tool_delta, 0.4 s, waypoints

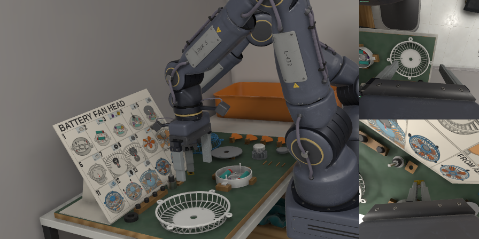R -25 531 1335, 0 100 1, -11 -1 99, 9. L -8 405 1019, 0 100 0, -55 0 -84, 110. Base. Camera 590, -3 27 96, 99 11 0

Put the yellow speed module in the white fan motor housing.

R410480471486495434491 L500500500500500500500 B500500500
